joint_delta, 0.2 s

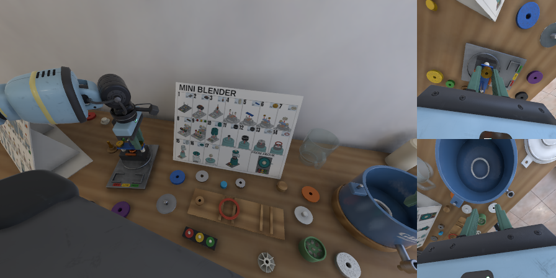R joints 124 65 -90 112 -86 93 77, 463 -336 215, 1 1 -100, -50 -87 -1, 38. L joints 117 73 -101 109 -94 80 148, 454 403 111, 0 0 -100, -93 -37 0, 24. Torso joints 392. Base. Head 22 48. Camera 193 30 554, 62 25 -74, 37 -93 0

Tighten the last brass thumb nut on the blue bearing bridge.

L494500507500499502340493 B500500500
